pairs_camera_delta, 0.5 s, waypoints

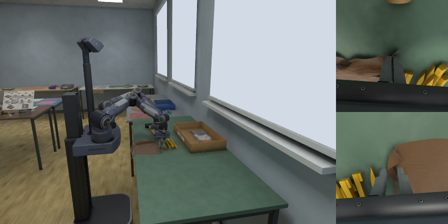R -53 264 1581, -10 97 23, -98 -5 -22, 20. L -98 228 1790, -3 99 -11, 97 5 22, 2. Base. Camera 688, 0 -97 -25

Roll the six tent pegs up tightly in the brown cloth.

R: position x=+2 y=-22 z=-5 rotation rx=+0.0 ry=+0.0 rz=+0.0 | L: grip=-2 | base forward=+0 left=+0 turn_left=+0.0
